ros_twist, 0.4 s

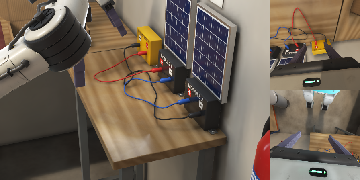R 373 3 285, 0 0 -100, 0 100 0, 128. L 610 510 166, 45 3 -89, -6 100 0, 80. Camera 260 -918 767, 24 83 -51, 96 -27 1

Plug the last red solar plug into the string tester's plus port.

right_twist: {linear: {x: 0.000, y: 0.000, z: 0.000}, angular: {x: 0.00, y: 0.00, z: 0.00}}
right_gripper: {position: 0.128}
left_twist: {linear: {x: -0.017, y: -0.003, z: 0.017}, angular: {x: 0.01, y: 0.06, z: 0.00}}
left_gripper: {position: 0.080}
